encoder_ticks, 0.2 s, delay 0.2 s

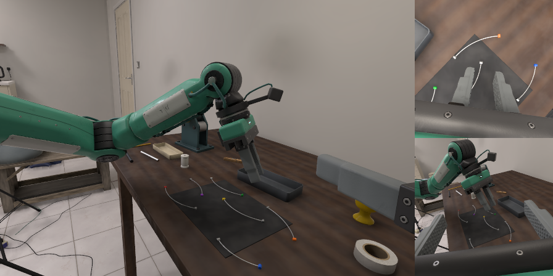R joints 35 25 -10 109 -81 69 -39, 592 -116 1044, 22 97 -7, 98 -21 4, 110. L joints 60 31 -44 100 -115 95 2, 655 135 916, 27 -33 -90, -76 -66 1, 28. Torso joints 532. Camera 356 -216 1116, 44 86 -27, 89 -45 4
2445,2334,1938,3291,1121,2831,1603,110,2725,2404,1546,3185,745,3125,2075,28,532

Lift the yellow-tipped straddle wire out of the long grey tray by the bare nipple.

done
